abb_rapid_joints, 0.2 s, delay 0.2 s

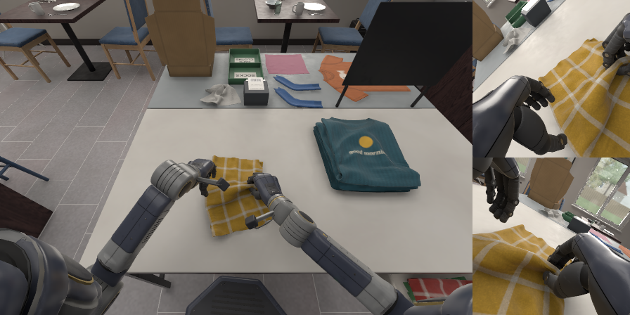R joints 81 28 -127 107 -19 -33 60, 446 -17 828, 37 34 -87, 86 22 45, 0, tips 17 43 122, 21 59 125, 4 58 124, -13 55 122, -28 56 109. L joints 65 21 -89 118 8 -82 27, 431 125 862, 1 -4 -100, -99 10 -2, 56, tips 15 -11 124, 21 -82 126, 4 -82 126, -12 -83 122, -28 -86 109. Torso joints 575. Base. Head 5 52. Camera 107 6 1430, 61 5 -79, 9 -100 0
T_ROB_R: MoveAbsJ [80.5,27.7,-127.2,107.4,-19.4,-33.4,59.7], vmax, fine, tool0;
T_ROB_R: g_MoveTo 0.1;
T_ROB_R: Set_thumb [16.8,43.5,121.8];
T_ROB_R: Set_index [20.8,58.9,125.0];
T_ROB_R: Set_middle [4.2,58.3,124.3];
T_ROB_R: Set_ring [-12.8,54.7,121.6];
T_ROB_R: Set_little [-27.6,56.3,109.4];
T_ROB_L: MoveAbsJ [65.5,21.3,-89.2,118.4,8.2,-81.7,27.1], vmax, fine, tool0;
T_ROB_L: g_MoveTo 56.2;
T_ROB_L: Set_thumb [14.8,-11.2,124.3];
T_ROB_L: Set_index [21.0,-82.3,125.5];
T_ROB_L: Set_middle [3.7,-82.3,125.6];
T_ROB_L: Set_ring [-12.5,-82.8,121.5];
T_ROB_L: Set_little [-28.0,-85.6,109.4];
Set_torso [575.5];
Set_base [0.0,0.0,0.0];
Set_head [5.0,51.9];

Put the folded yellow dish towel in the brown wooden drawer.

T_ROB_R: MoveAbsJ [80.5,27.6,-127.1,107.3,-19.4,-33.4,59.7], vmax, fine, tool0;
T_ROB_R: g_MoveTo 0.0;
T_ROB_R: Set_thumb [17.5,56.0,116.7];
T_ROB_R: Set_index [20.2,47.7,121.0];
T_ROB_R: Set_middle [4.6,55.0,123.3];
T_ROB_R: Set_ring [-12.8,55.1,121.3];
T_ROB_R: Set_little [-27.4,57.1,109.4];
T_ROB_L: MoveAbsJ [71.0,18.7,-96.8,116.8,4.7,-78.3,27.6], vmax, fine, tool0;
T_ROB_L: Set_thumb [14.8,-10.9,124.2];
T_ROB_L: Set_index [21.0,-82.0,125.5];
T_ROB_L: Set_middle [3.8,-82.0,125.6];
T_ROB_L: Set_ring [-12.5,-83.0,121.6];
T_ROB_L: Set_little [-27.9,-85.6,109.4];
Set_base [0.1,0.0,0.0];
